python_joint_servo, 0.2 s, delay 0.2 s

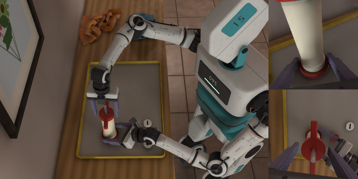R joints 115 26 -115 69 -64 86 162, 564 -193 192, 0 0 -100, -82 57 0, 86. L joints 39 0 -54 78 -147 41 -2, 563 -191 27, 49 -71 -50, -82 -57 0, 84. Torso joints 375. Base. Camera 825 652 1410, -28 -57 -77, -88 48 -4
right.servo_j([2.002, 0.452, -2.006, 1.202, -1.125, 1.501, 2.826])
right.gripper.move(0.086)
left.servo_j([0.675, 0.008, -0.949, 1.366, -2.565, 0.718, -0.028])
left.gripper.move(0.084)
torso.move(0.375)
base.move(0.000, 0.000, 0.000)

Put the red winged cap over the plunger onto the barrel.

right.servo_j([1.984, 0.454, -1.902, 1.169, -1.182, 1.591, 2.040])
left.servo_j([0.677, 0.005, -0.950, 1.359, -2.564, 0.718, -0.030])
left.gripper.move(0.075)
